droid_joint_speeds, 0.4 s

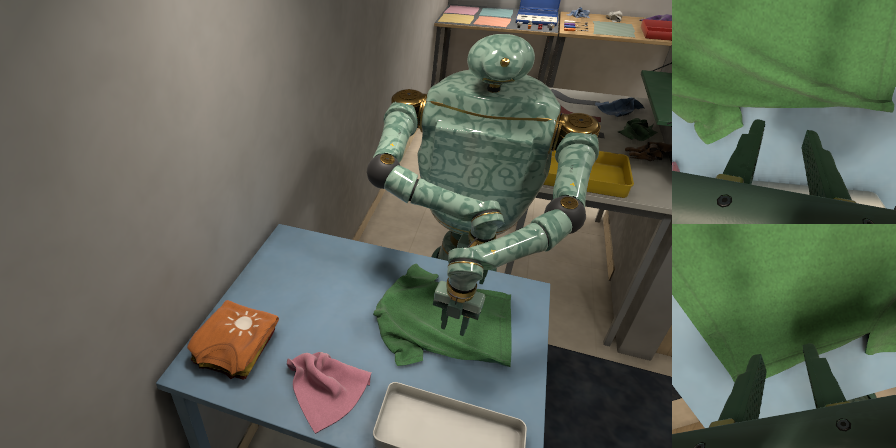R joints 89 0 -103 92 110 -93 126, 378 69 116, 0 0 -100, -8 -100 0, 37. L joints 84 6 -89 52 111 -99 -107, 581 58 114, -1 0 -100, 6 100 0, 37. Torso joints 354. Base. Camera 1463 134 1072, -73 -33 -60, -40 92 -2

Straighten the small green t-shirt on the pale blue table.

[0.00, -0.02, 0.00, -0.02, 0.01, -0.01, 0.01, 0.67, 0.00, 0.03, 0.00, 0.05, 0.00, 0.01, 0.01, 0.66, 0.000, 0.029, -0.128, -0.341]
